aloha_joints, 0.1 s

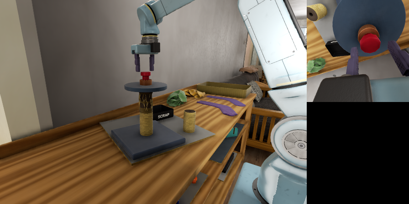R joints 11 20 7 85 -30 91 164, 553 -54 316, -1 0 -100, 26 97 -1, 55. Torso joints 432. Camera 127 489 361, 58 -77 -26, -80 -60 0
[0.191, 0.349, 0.116, 1.476, -0.515, 1.587, 2.863, 0.76, 0.432]

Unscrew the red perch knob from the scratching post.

[0.182, 0.358, 0.113, 1.527, -0.485, 1.509, 2.901, 0.76, 0.432]
